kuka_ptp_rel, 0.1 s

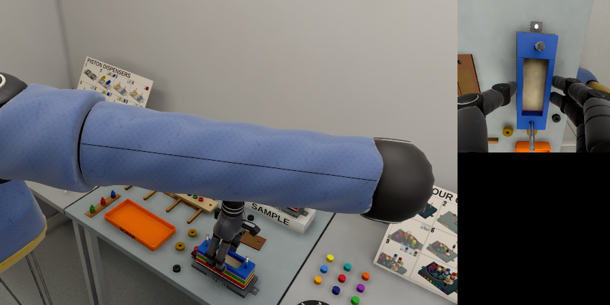R joints 89 64 -122 122 -63 -15 -35, 524 -395 80, -3 1 -100, -100 1 3, 52, tips 0 -37 176, 15 37 178, -15 37 178. Torso joints 906. Base. Camera -131 -750 948, 72 41 -56, 54 -84 7

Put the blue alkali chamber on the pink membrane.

GRIP(57.1)
SET_thumb({thumb_x 0.0, thumb_y -1.7, thumb_z 0.1})
SET_index({index_x 0.0, index_y 1.7, index_z 0.0})
SET_middle({middle_x 0.0, middle_y 1.8, middle_z 0.0})
